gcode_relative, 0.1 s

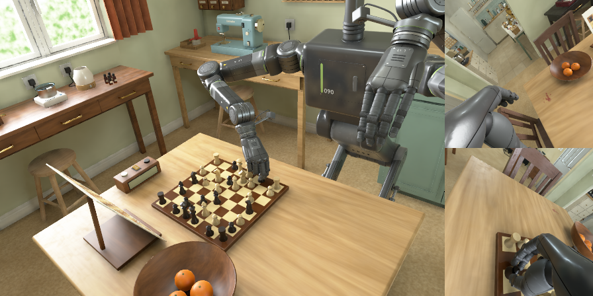R 364 -145 795, 0 0 -100, 50 87 0, 12, tips 15 32 125, 24 59 126, 6 59 126, -10 41 66, -22 39 59. L 520 261 1180, 0 0 -100, -100 0 0, 96, tips 15 12 123, 21 -106 124, 4 -106 125, -13 -107 122, -28 -104 102. Base. Camera 1093 433 1496, -59 -61 -53, -66 74 -12

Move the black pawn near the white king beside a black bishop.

T1 G91 G1 X0.2 Y-0.3 Z3.1 A0.0 B0.0 C0.0 S0.0
T1 M100 (thumb) 0.1 4.1 -1.1
T1 M100 (index) -0.1 -2.4 -0.4
T1 M100 (middle) 0.0 -2.3 -1.2
T1 M100 (ring) 0.0 0.0 -1.0
T1 M100 (little) 0.0 0.0 -2.0
